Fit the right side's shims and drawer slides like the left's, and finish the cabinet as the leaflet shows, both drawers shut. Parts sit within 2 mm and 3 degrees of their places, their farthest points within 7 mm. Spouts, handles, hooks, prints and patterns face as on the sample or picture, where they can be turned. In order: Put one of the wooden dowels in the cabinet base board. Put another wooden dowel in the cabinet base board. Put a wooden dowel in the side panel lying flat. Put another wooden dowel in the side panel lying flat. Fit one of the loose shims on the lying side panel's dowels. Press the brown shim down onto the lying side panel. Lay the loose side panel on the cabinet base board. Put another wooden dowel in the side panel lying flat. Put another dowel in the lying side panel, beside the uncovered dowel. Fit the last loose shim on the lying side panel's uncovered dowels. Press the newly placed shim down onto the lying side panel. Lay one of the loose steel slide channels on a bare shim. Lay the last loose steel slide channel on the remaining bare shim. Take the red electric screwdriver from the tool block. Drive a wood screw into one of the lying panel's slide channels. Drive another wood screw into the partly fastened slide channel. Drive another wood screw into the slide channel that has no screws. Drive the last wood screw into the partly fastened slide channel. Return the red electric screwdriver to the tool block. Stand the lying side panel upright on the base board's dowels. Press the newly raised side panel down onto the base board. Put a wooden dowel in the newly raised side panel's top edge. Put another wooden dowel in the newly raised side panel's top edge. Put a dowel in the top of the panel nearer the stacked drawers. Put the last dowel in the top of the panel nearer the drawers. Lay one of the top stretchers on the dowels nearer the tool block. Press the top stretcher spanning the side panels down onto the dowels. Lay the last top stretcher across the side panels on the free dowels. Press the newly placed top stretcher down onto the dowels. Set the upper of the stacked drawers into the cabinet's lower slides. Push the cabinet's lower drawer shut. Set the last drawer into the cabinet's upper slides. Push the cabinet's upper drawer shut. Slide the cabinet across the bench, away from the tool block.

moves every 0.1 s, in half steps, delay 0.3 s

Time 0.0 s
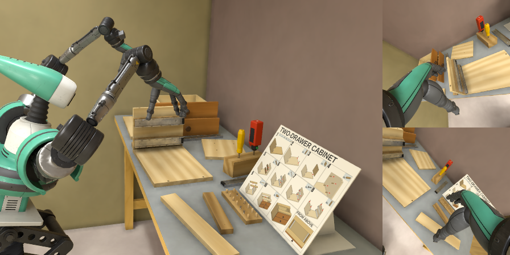C516 R479572538500600500582500558096t515488623i521606624m504606625r487607622l472604602e434568457 L438557638500600499419500441096t515512623i521394624m504394625r487393622l472396602e353558648

hold
R513500490502504499500 L501502514500500497500
R530500477504510499500 L505508536499502496500
R554500462506516498500 L509516563500502493500
R571500452509520496500 L513522580500502490500
R581500445508522494500 L514526592502504489500
R581500442510524493500 L513524598502504489500
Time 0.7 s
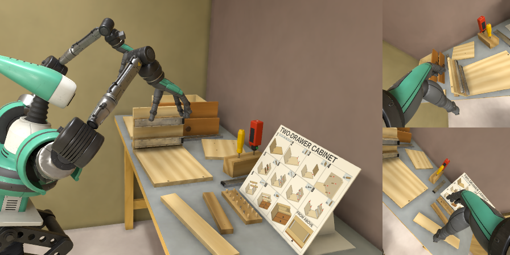C516 R485572534501600502585498553096t515488623i521606624m504606625r487607622l472604602e435571455 L440558645503600499418502442096t515512623i521394624m504394625r487393622l472396602e351560651

R583500441510524493500 L514524599500504487500e482530526
R583500441510524493500 L515526601500504487500
R583504441508524491500 L515526601500504487500
R581510442508526491500 L514526599500502487500
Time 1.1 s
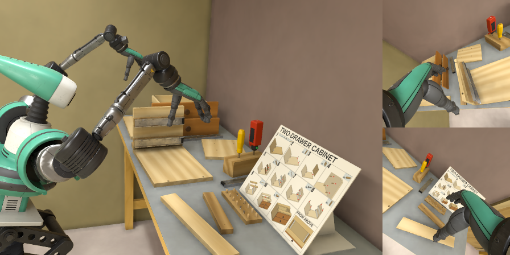C516 R502572523506599509592491538096t515488623i521606624m504606625r487607622l472604602e437577453 L443564665511599499417509444096t515512623i521394624m504394625r487393622l472396602e348567658

R575526447508528491500 L514524599500502487500
R564544455509530488500 L514524599502504486500
R544562465509528488500 L513524595500504487500
R521574482507524490500 L512522586502502489500
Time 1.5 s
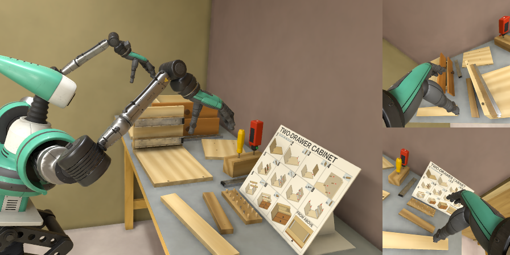C516 R521576510514598515597483517096t515488623i521606624m504606625r487607622l472604602e439582452 L447570688521598499417517447096t515512623i521394624m504394625r487393622l472396602e348574662

R506576495504520492500e556658528 L512520576501502492500
R500572503504518492500e544642539 L512518566501502492500
R497558500504516495500e520602530 L509512553501502492500e518504497
R495534496 L503506530
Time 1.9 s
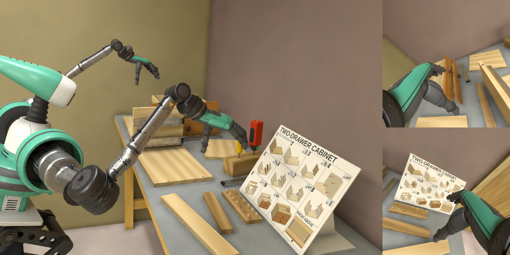C516 R526589506523596517597477502096t515488623i521606624m504606625r487607622l472604602e447607453 L450574704527596498417523448096t515512623i521394624m504394625r487393622l472396602e351578663

L499496508
hold
hold
hold
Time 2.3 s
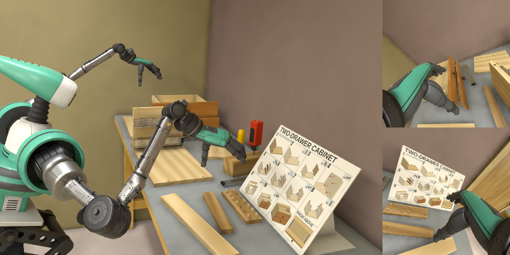C516 R526597507526595517596474495096t515488623i521606624m504606625r487607622l472604602e450621458 L451575711531595498418526449096t515512623i521394624m504394625r487393622l472396602e354579662

Ri499500500m500490500r500497501
Ri497500500m500466493r500476499l501488505
Ri495500500m501446471r501442481l505457504
Ri495500500m502452457r502441455l507438480
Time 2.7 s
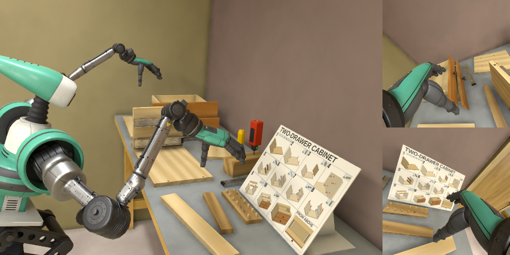C516 R526597506526595516597474495096t515488623i521606624m504604625r487606622l472604602e450620458 L451576711531595499418526449096t515512623i521394624m504394625r487393622l472396602e354579662

Rm501475463r503465451l505452456
Rr501491469l503480459
Rm501498493
Rm501500495r500500498l500501492
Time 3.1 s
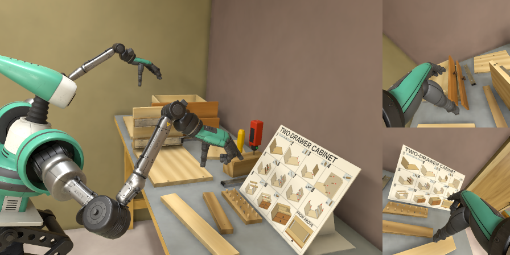C516 R526597506526595516597474495072t515488623i515605624m505545584r490540581l478540584e450620457 L451575711531595499418526449096t515512623i521394624m504394625r487393622l472396602e354579662

Rr500500498
hold
Rr500500498
Rr500500498
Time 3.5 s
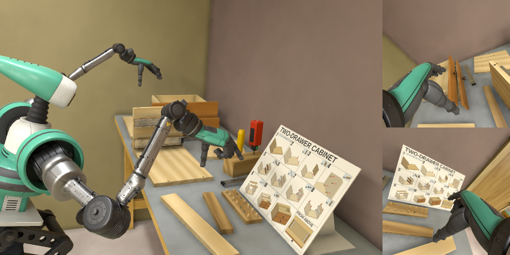C516 R526597506526595516597474495072t515488623i515605624m507544575r490540569l478539560e450620457 L451575711531595499418526449096t515512623i521394624m504394625r487393622l472396602e354579662

R501502504499498498500t500504501i500491502r500500498
R504510515496492501500t500509502i500485502
R506518525492482503500t500511501i500484501
R509526536490474503500t500513500i500489500
R511532544488470501500t500510500i500489500
R513534548487466502500t500511500i500488500
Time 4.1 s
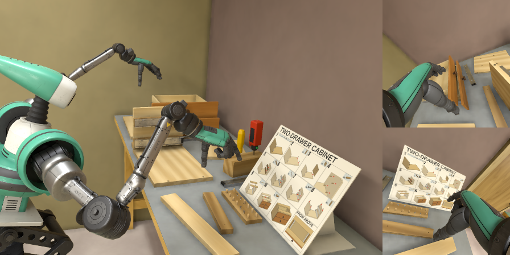C516 R526598508525596515597475499059t515494625i515593626m507544575r490540567l478539560e450620457 L451575711531595499418526449096t515512623i521394624m504394625r487393622l472396602e354579662

R511534549487466502500t500512500i500489500
R511534549487466500500t500510500i500488500
R511534552489466498500t500510500i500487500
R513534550487466500500t500509500i500492500
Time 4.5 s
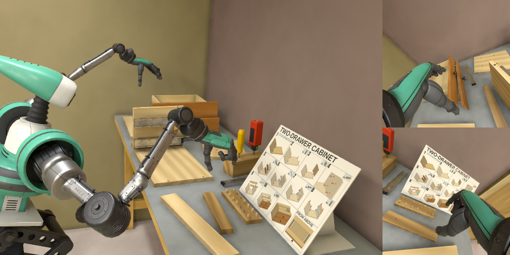C516 R529605517520597511595478523037t515509625i515578626m507544575r490540567l478539560e450616457 L451576711531595499418526449096t515512623i521394624m504394625r487393622l472396602e354579662

R513534550486466498500t500510500i500494500
R511536552488466497500t500511500
R510536550488466497500t500502499i501494499m500500499r500500499l501500499
R510536547488466494500t500501500i500499500
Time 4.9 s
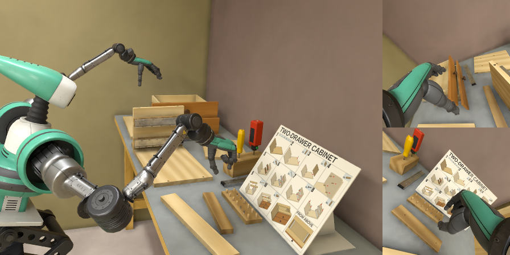C516 R531612527518598506587481546018t515521625i515565626m507544575r490540567l478539560e454617462 L451575711531595499418526449096t515512623i521394624m504394625r487393622l472396602e354579662

R510536547488466494500t500501500i500499500
R509536548488466494500t500506499i500497499r500501499
R509536548488466494500t500503500i500501500m500500501r500501500
R509536548490466493500t500502500
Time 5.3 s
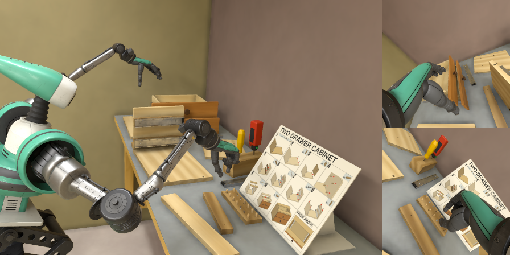C516 R534621538520598501570485570011t515527625i515562626m507544574r490540566l479539559e459622469 L451575711531595499418526449096t515512623i521394624m504394625r487393622l472396602e354579662

R510536547491466492500
R509536546490466490500
R509534546490468490500
R507534547490468490500
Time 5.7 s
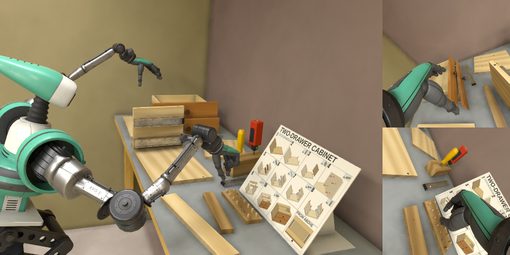C516 R536627547524597499552488584007t515530624i516562625m507544575r490541566l479539559e462626477 L451575711531595499418526449096t515512623i521394624m504394625r487393622l472396602e354579662

R508536541493470490500
R506540528495480494500
R502538513498490497500
R499522506499496498500
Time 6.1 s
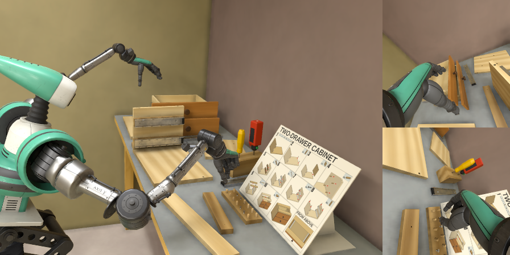C516 R538635556531595498530492595007t515531624i515562626m507544575r490541566l479539559e464629484 L451575711531595499418526449096t515512623i521394624m504394625r487393622l472396602e354579662

R498506501
hold
hold
R503508498
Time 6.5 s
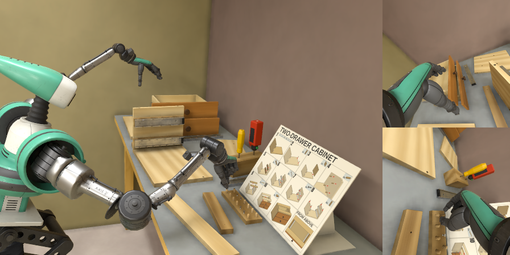C516 R539641559533594499523493597007t515531624i515562626m507544575r490541566l479539559e464631485 L451575711531595499418526449096t515512623i521394624m504394625r487393622l472396602e354579662

R505518496
R503522498
R502518499502500499500
R499514498
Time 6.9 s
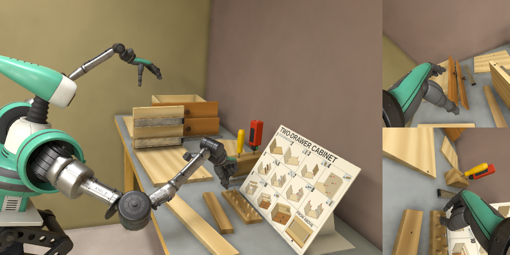C516 R540643559533594499523493597007t515531624i515562626m507544575r490541566l479539559e464631485 L451575711531595499418526449096t515512623i521394624m504394625r487393622l472396602e354579662

R499512498
R500506500
hold
hold
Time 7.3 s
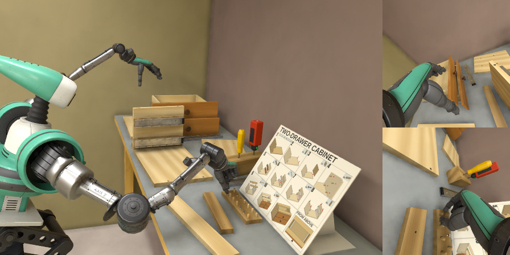C516 R540646559534594499523493597007t515531624i515562626m507544575r490541566l479539559e463633484 L451575711531595499418526449096t515512623i521394624m504394625r487393622l472396602e354579662

hold
Rt500505500i501495500
hold
Rt500505500i501494500
Rt500504500i500494500
Rt500504500i500495500
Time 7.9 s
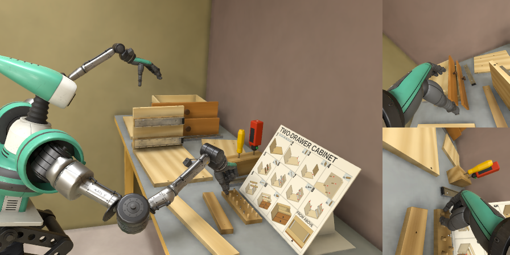C516 R540646559534594499523493597004t515533624i516560626m507544575r490541566l479539559e463633484 L451575711531595499418526449096t515512623i521394624m504394625r487393622l472396602e354579662

Rt500502499i500497499m500500499
Rt500507498i501493497m500500497r500500498l500501499
Rt500507497r500500497l500500497
Rt501509497i502492497m500500497l501500497
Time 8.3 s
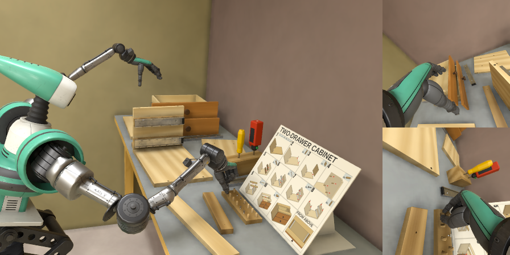C516 R540646559534594499523493597000t515536625i516556626m507544575r490541566l479539559e463633484 L451575711531595499418526449096t515512623i521394624m504394625r487393622l472396602e354579662

Ri501492498m500500497r500500497l501500497
Rt501508498m500500497r500500497
Rm500500497l500500498
Rm500500497r500500497l500501498
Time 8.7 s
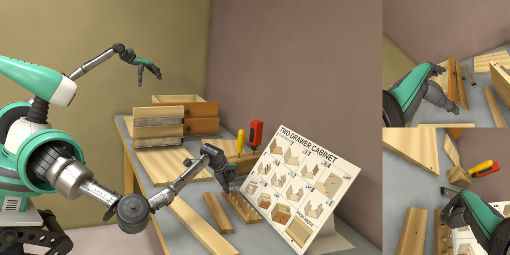C516 R540646559534594499523493597000t515537624i517555626m507544571r490540563l479539556e463633484 L451576711531595499418526449096t515512623i521394624m504394625r487393622l472396602e354579662

hold
Rm500500497r500501498l500501499
hold
hold
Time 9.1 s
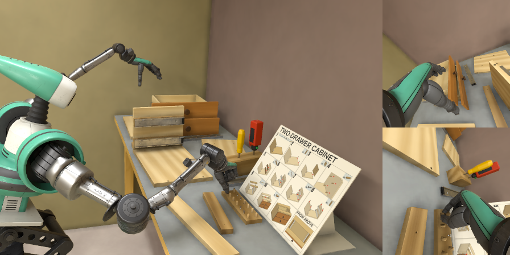C516 R540646559534594499523493597000t515537624i516555626m507544567r490540559l479540553e463633484 L451575711531595499418526449096t515512623i521394624m504394625r487393622l472396602e354579662

Rr500501499l500501499
hold
hold
hold
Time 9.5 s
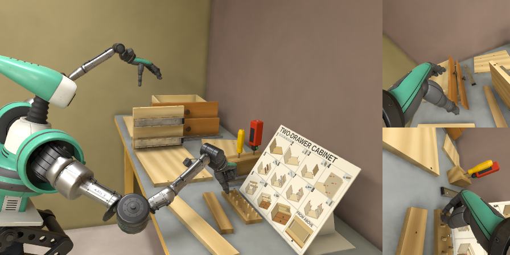C516 R540646559534594499523493597000t515537624i516555626m507544565r490541558l479541553e463633484 L451575711531595499418526449096t515512623i521394624m504394625r487393622l472396602e354579662

R499492498
R500484500
R500472500
R498464501500498500500
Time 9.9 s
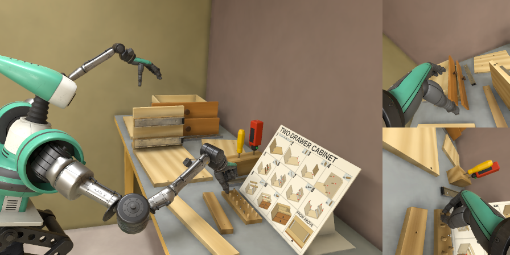C516 R540646559534594499523493597000t515537624i516555626m507544565r490542558l478541552e463633484 L451576711531595499418526449096t515512623i521394624m504394625r487393622l472396602e354579662

R494456502500492500500
R484452505500484500500
R457464512500476500500
R427478522500468500500
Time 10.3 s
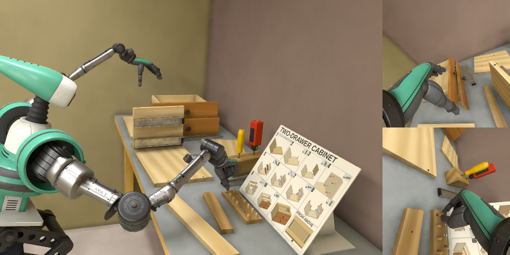C516 R540641559533594500522493597000t515537624i516555626m507544565r490542558l478541552e464630485 L451575711531595499418526449096t515512623i521394624m504394625r487393622l472396602e354579662

R408492527500464500500
R399496528500462500500
R397500529501462502500
R398498531501460502500
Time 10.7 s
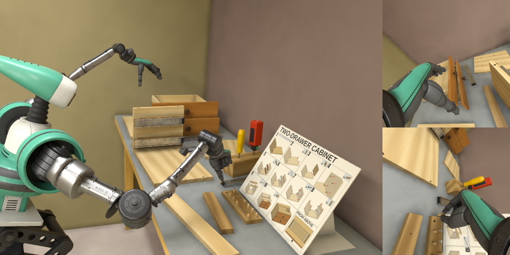C516 R526634564533594507500493600000t515537624i516555626m507544565r490542558l478541552e463630483 L451575711531595499418526449096t515512623i521394624m504394625r487393622l472396602e354579662

R398500531501460502500
R397500532501462502500
R398500531500462503500
R404500529498464501500
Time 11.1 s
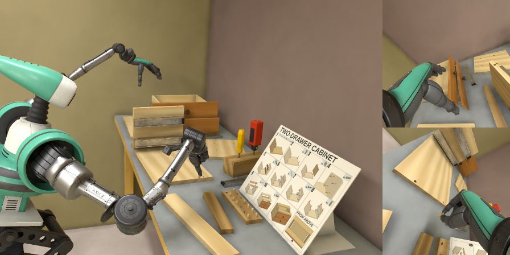C516 R508634569531594515476493597000t515537624i516555626m507544565r490542558l478541552e461633481 L451575711531595499418526449096t515512623i521394624m504394625r487393622l472396602e354579662

R427510522500472500500
R454522515501482502500
R478530507
R491530502
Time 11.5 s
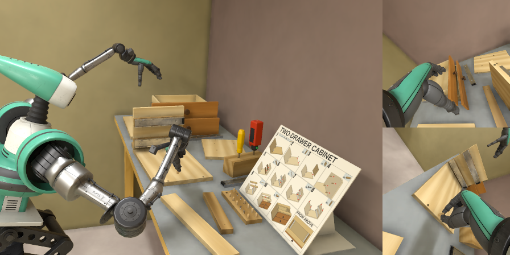C516 R488635576526594521452493587000t515537624i516555626m507544565r490542558l478541552e461635482 L451575711531595499418526449096t515512623i521394624m504394625r487393622l472396602e354579662

R499518498
R500506500
hold
hold
